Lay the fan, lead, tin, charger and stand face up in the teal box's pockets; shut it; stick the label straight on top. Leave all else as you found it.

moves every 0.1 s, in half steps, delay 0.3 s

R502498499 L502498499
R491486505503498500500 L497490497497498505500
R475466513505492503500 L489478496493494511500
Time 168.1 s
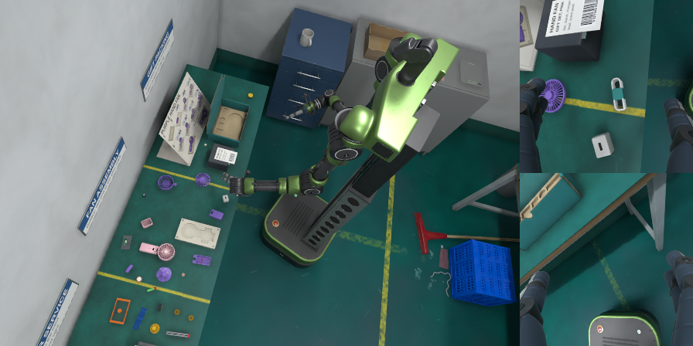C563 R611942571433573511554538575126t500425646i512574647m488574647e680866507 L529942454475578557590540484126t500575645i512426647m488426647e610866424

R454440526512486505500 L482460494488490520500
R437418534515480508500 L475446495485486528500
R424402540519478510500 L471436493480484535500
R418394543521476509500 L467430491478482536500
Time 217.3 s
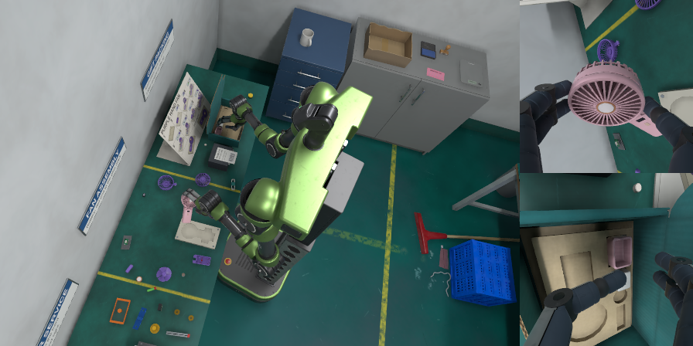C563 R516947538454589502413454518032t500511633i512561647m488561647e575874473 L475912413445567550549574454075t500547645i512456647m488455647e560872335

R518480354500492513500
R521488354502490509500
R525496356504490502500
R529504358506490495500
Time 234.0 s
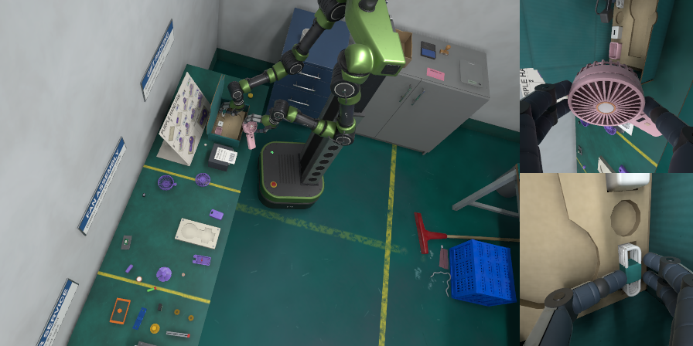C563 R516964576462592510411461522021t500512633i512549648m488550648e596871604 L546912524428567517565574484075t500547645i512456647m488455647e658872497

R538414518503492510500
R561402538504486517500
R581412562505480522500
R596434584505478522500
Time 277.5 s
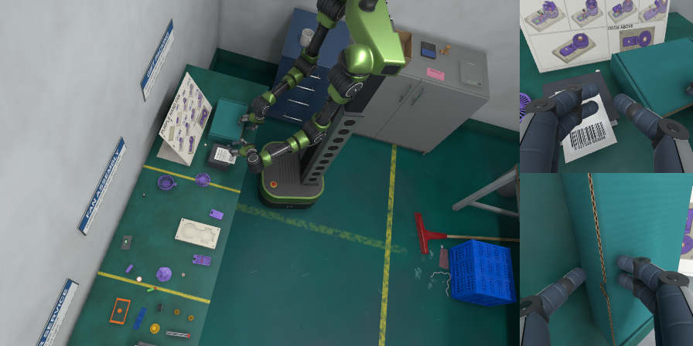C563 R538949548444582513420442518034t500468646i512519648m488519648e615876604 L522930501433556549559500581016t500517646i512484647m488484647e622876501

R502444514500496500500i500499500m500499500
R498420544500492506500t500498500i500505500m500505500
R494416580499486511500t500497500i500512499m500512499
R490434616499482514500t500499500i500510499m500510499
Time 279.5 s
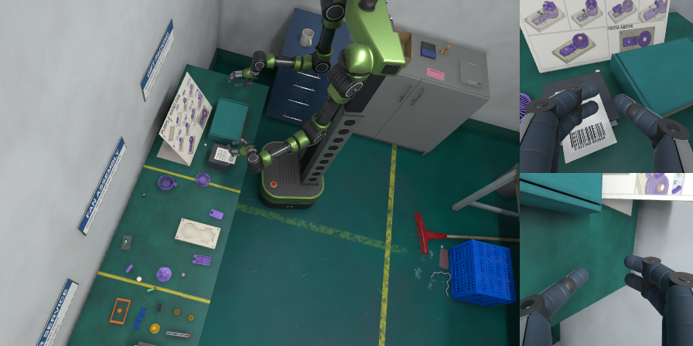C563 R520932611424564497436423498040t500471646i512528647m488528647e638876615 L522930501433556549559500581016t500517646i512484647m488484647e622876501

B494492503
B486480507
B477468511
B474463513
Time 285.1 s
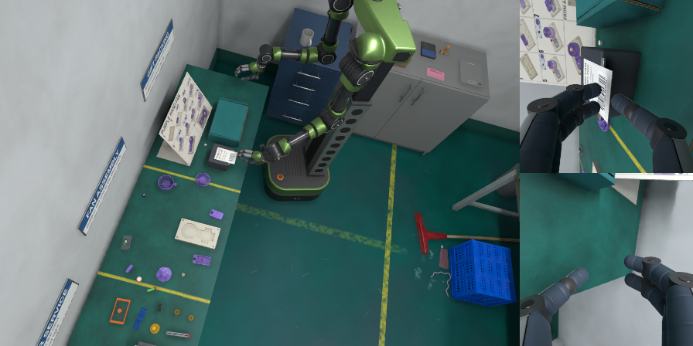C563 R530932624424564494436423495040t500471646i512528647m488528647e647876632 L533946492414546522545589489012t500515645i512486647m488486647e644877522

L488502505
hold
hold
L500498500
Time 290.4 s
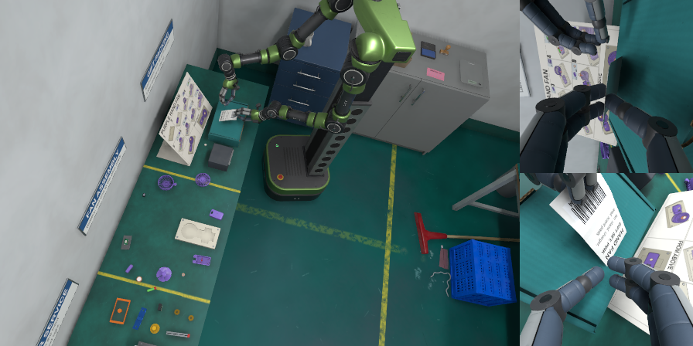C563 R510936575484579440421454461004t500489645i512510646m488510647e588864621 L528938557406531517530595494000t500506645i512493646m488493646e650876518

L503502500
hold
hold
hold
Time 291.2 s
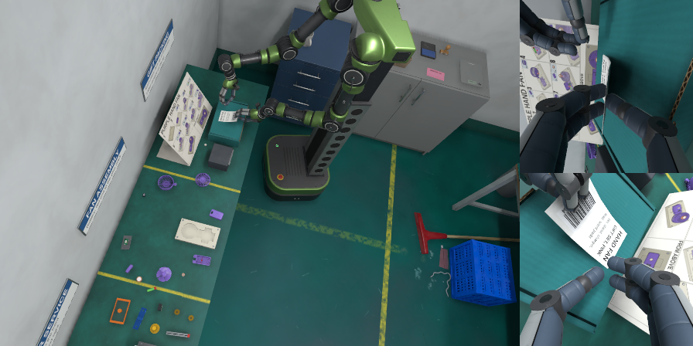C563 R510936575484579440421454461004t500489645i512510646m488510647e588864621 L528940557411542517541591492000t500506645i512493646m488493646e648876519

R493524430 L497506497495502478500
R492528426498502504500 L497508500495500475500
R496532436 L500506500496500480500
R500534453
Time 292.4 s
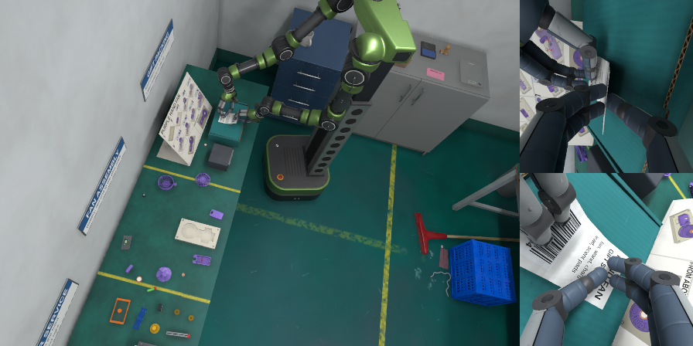C563 R509945560482578440421452462000t500493644i512510646m488510647e580857613 L528942555419556517554583489000t500506645i512493646m488493646e644877520

Rt500492503 Lt500496498i500505498m500505498
Rt500492503 Lt500499499i500502499m500502499
Rt500491504 Lt500501500i500499500m500499500
R501504502t500491504 Lt500502500i500498500m500498500
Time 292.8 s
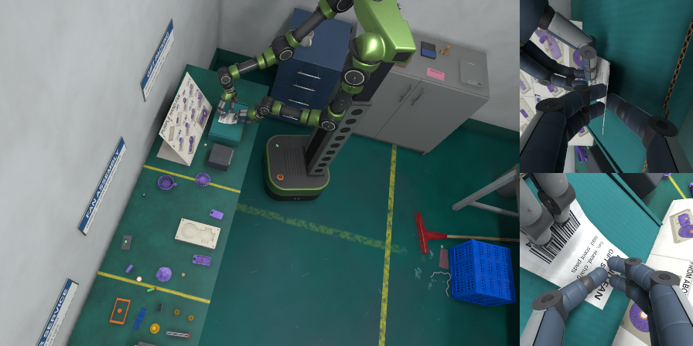C563 R509945560482578440421452462000t500492644i512510646m488510647e580857613 L528943555419556517554583489000t500506645i512493646m488493646e644877521

Rt500490504 Lt500503500i500496500m500496500
Rt500490504 Lt500505500i500495500m500495500
Lt500509500i500494500m500493500
Rt500490504 Lt500510500i500495500
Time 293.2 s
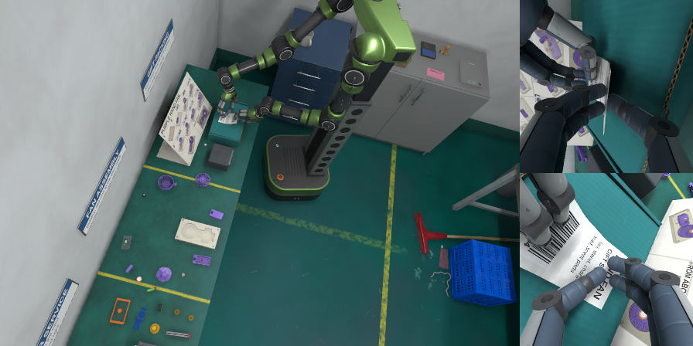C563 R509945560481578440421451462002t500491645i512510646m488510647e580857613 L528943555419556517554583489000t500508645i512491646m488491646e644877521

Lt500508500
Rt500490503 Lt500505500
Rt500489503
hold
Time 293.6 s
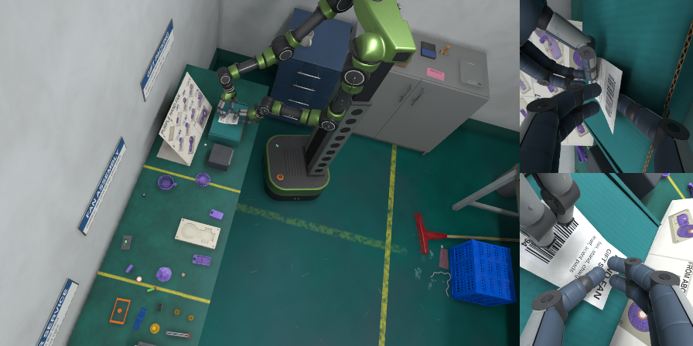C563 R509945560481578440421451462002t500490645i512510646m488510647e580857613 L528943555419556517554583489017t500519645i512485646m488485646e644877521

L504500499t500499500
L507500499
Lt500497500
Rt500489504 L507498499
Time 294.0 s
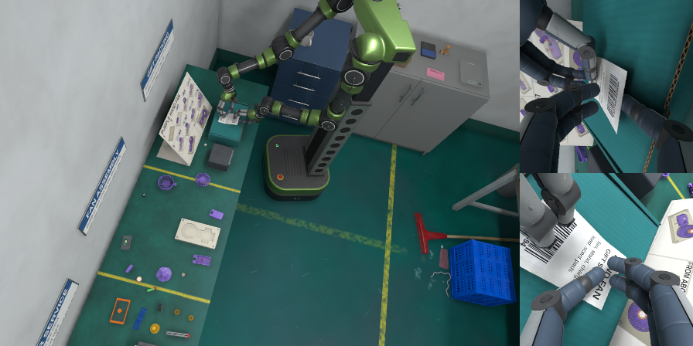C563 R509945560481577440421451462003t500490645i512510646m488510647e580857613 L528943555419556517554583489020t500521645i512484646m488484646e644877521

L507498499t500497500
L509498498
L510498499
Lt500499500
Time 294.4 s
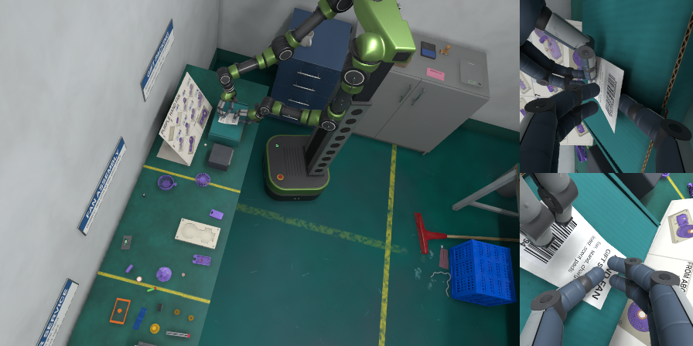C563 R509945560481577440421451462003t500489645i512510646m488510647e580857613 L529943555419555517554583489017t500519645i512484646m488484646e644877520

Rt500489504 L510498499t500499500
L512498498
L512498498
L512500498
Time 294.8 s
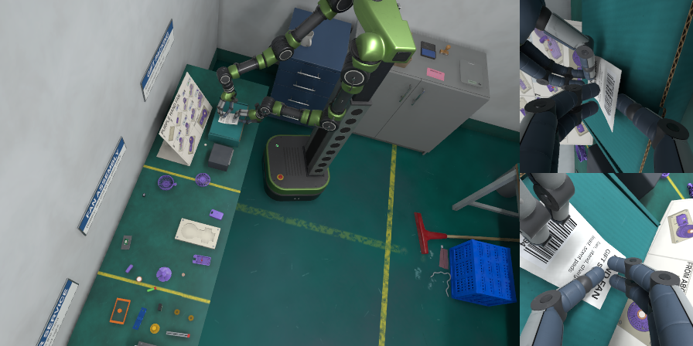C563 R508945560481577440421451462003t500489645i512510646m488510647e580857613 L529943555419555517554583489016t500517646i512484646m488484646e645877520

L514500498
L517498496t500499499
Rt500488503 L520498496
L525498495
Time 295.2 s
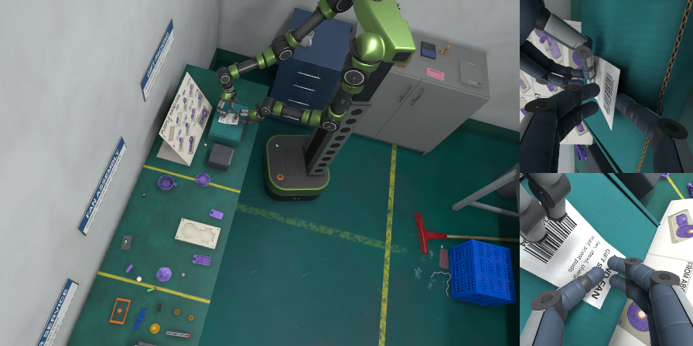C563 R508944560481577439421451462003t500489646i512510646m488510647e580857613 L530943555418555517554583489016t500517646i512484646m488484646e646877520

L525498495t500500499
L516498497t500501500
hold
hold
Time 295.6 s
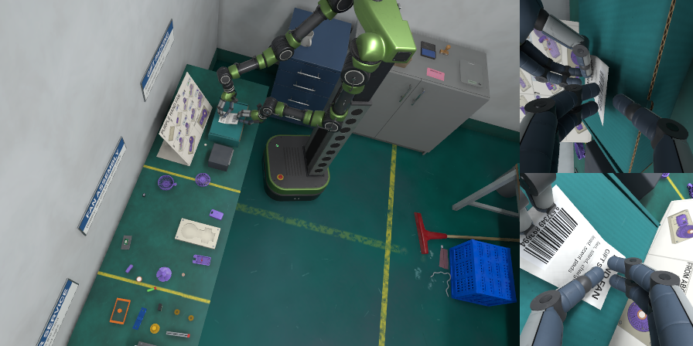C563 R509944560481577440421451462004t500489645i512510646m488510647e580857613 L533943554419556517555583489015t500516645i512484646m488484646e648876519

L503500500
hold
hold
Rt500489504
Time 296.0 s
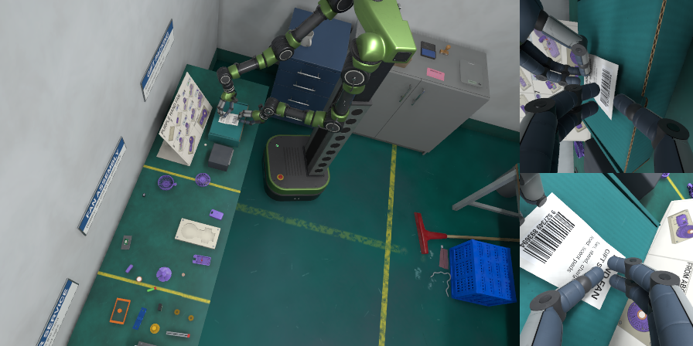C563 R509944560481577440421451462004t500489645i512510646m488510647e580857613 L534942554419556517554583489016t500517645i512484646m488484646e649876519

Lt500503500i500497500m500497500
R507502502 L511490485t500511500i500489500m500489500
R512494498 L523478465500498503500t500517500i500483500m500483500
R526492494t500490503 L534464438501500504500
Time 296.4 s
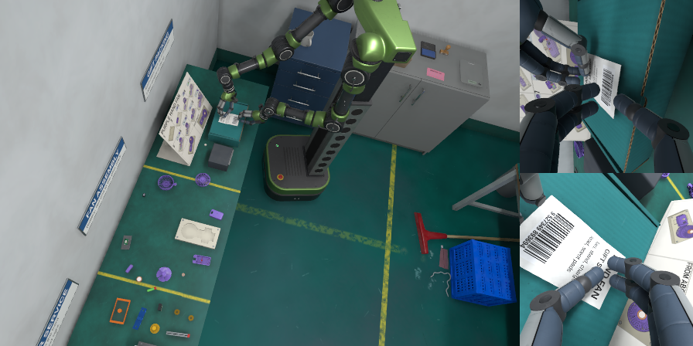C563 R509944560481577440421451462004t500489646i512510646m488510647e580857613 L534942554419556517554583489017t500517645i512484646m488484646e649876519

R542494485 L540452417m500492500
R546500483 L539448397500504503500i500497500
R540508485t500496501 L531450385499508498500
R526514491t500497501 L522454383497512497500
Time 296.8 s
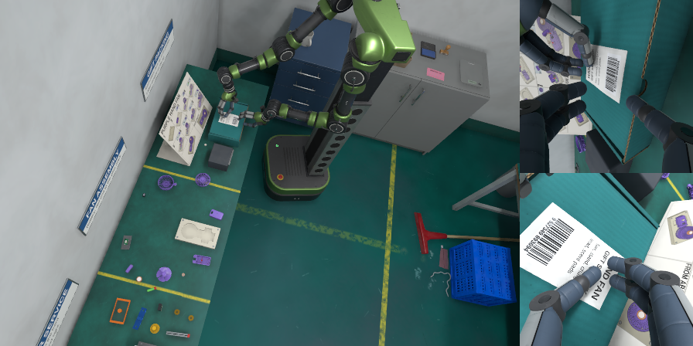C563 R511944559481578440421452462008t500484647i512510646m488510647e584860613 L538938546418555517553584489048t500533645i512468646m488468646e657876517

R515518496t500499500 L516458385498514494500
Rt500498500 L512462393498512494500
Rt500497501 L510466403498510494500
R506502498 L509470417499508496500
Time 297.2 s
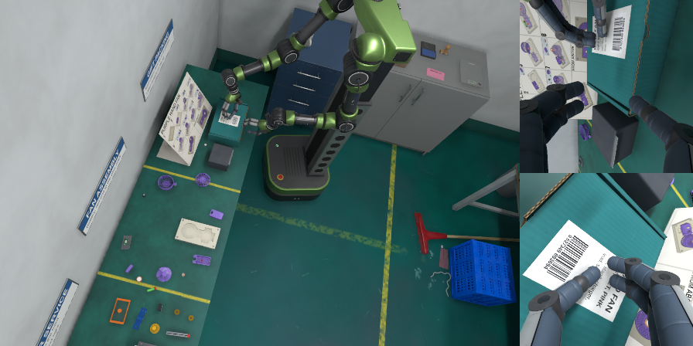C563 R515944557481578440421451462007t500486647i512510646m488510647e587862613 L542932530419555521554583486050t500534645i512467646m488467646e663874520

R512492495 L509476430499508496500
R532490491 L506482451
R555492491t500496502
R560498491
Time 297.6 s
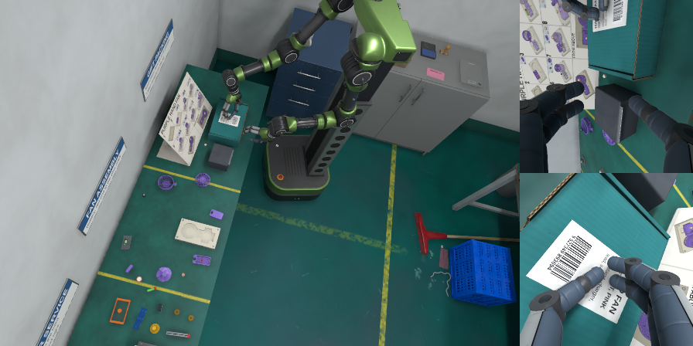C563 R516945557481578440421452462004t500488645i512510646m488510647e588863613 L544926514423558526555581482050t500534645i512467646m488467646e660875526

R550504494t500499501
R531510497t500501500
R514514498
R506514500
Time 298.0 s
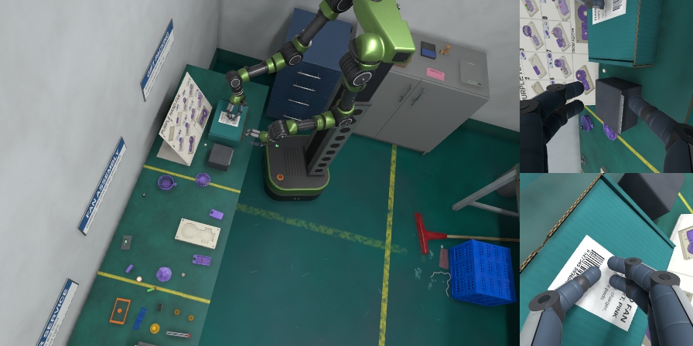C563 R523944555481578440421452462007t500485647i512510646m488510647e596867615 L544925511423559526556581481050t500534645i512467646m488467646e659875527

Rt500499500
Rt500497501
hold
hold
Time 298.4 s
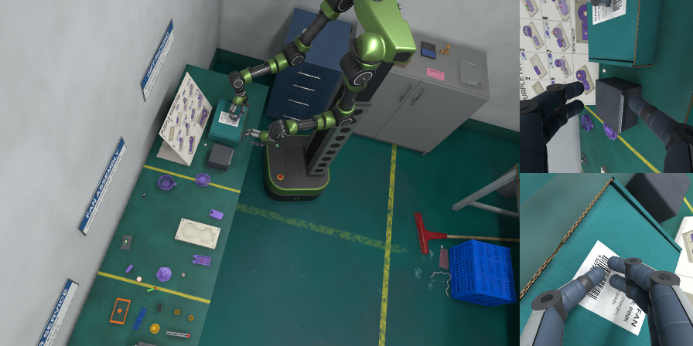C563 R525945555482578440421452462002t500491645i512510646m488510647e597868615 L544925511423559526556581481050t500534645i512467646m488467646e659875527

Rt500495502
Rt500494502
L501500502
R500506500
Rt500493503
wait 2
R506482513501502502500t500485503i500507500m500507500
R512458529504506505500t500474502i500516500m500516500
R530440558507512512500t500464500i500522500m500522500
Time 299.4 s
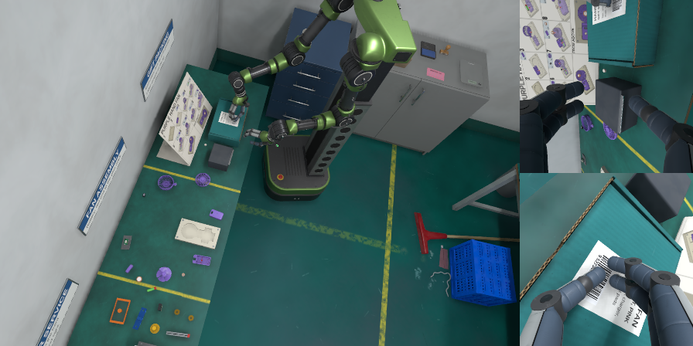C563 R525945555482578440421452462002t500490645i512510646m488510647e597868615 L544925511423559526556581481050t500534645i512467646m488467646e659875527

R547428581508520519500t500469497i500517500
R561426598509524524500t500494499
R565428602511526525500t500508500
R561434598511524522500t500511501
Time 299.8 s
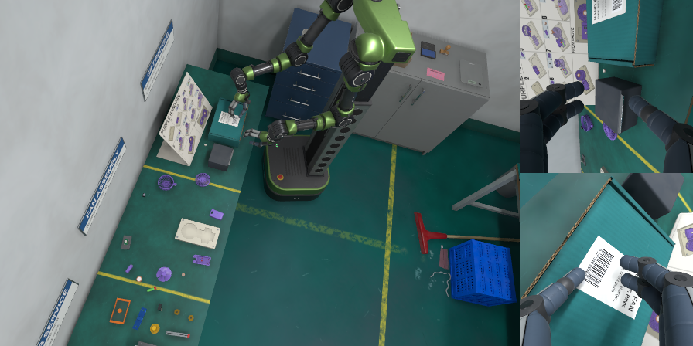C563 R528939562475578443422449464055t500457646i512529647m488529647e607872620 L544925511424559526556581481050t500534645i512467646m488467646e659875527

R552442587510522521500t500507500
R543450573509520516500
R536460558507516515500
R526472541
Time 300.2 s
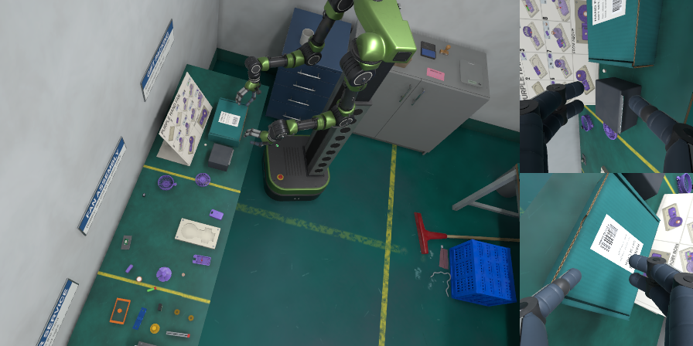C563 R537928577459577452424441471051t500464646i512533647m488533647e628876629 L544925511423559526556581481050t500534645i512467646m488467646e659875527

R516484523502506506500
hold
hold
hold
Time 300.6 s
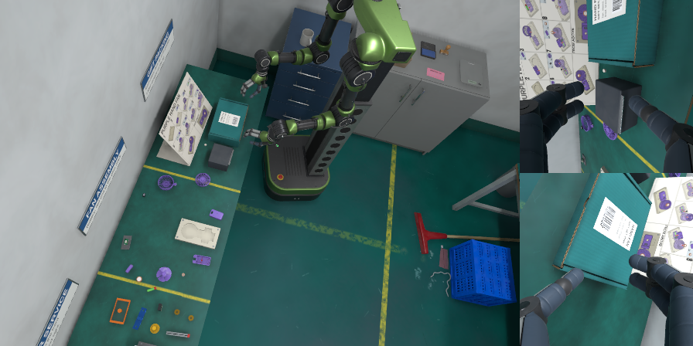C563 R541923585451576457426438475050t500466646i512533647m488533647e637877632 L544925511423559526556581481050t500534645i512467646m488467646e659875527

hold
hold
hold
hold
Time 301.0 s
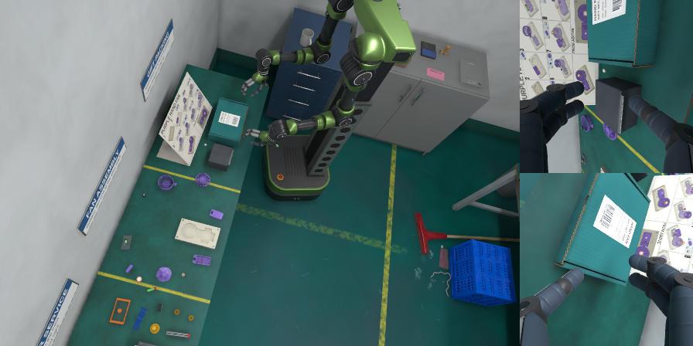C563 R541923585450576458426437475050t500466646i512533647m488533647e638877632 L544925511423559526556581481050t500534645i512467646m488467646e659875527

hold
hold
hold
hold
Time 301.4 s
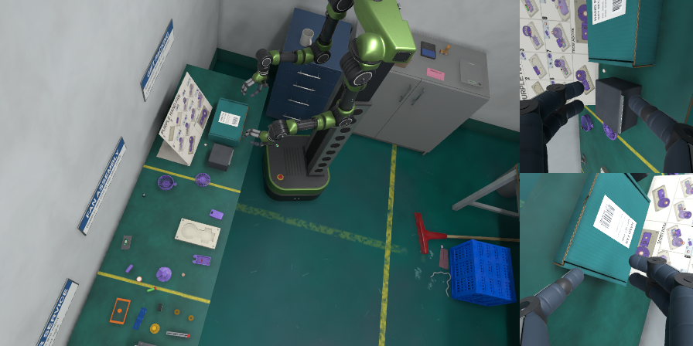C563 R541923585450576458426437475050t500466646i512533647m488533647e638877632 L544925511423559526556581481050t500534645i512467646m488467646e659875527

hold
hold
hold
hold
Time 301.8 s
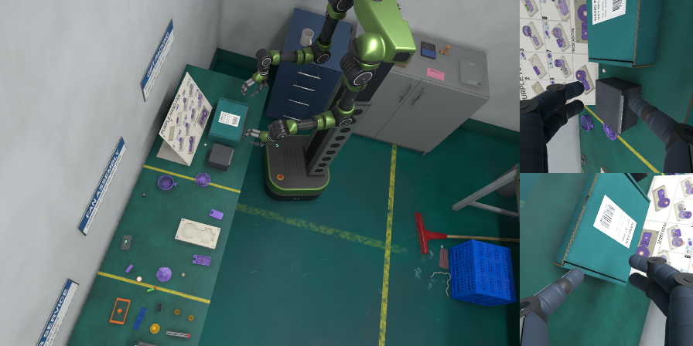C563 R541923585450576458426437475050t500466646i512533647m488533647e638877632 L544925511423559526556581481050t500534645i512467646m488467646e659875527

done
